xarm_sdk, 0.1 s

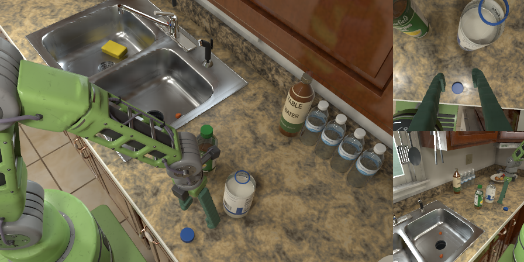R 451 -193 95, 11 -5 -99, 25 -97 7, 72. Camera 196 -503 1050, 36 45 -82, 78 -63 0
arm.set_servo_cartesian([450.7, -192.6, 95.2, 175.8, -5.6, 14.6])
arm.set_gripper_position(438)

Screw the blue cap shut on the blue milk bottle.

arm.set_servo_cartesian([426.6, -195.0, 88.5, 177.0, -2.0, 33.1])
arm.set_gripper_position(418)
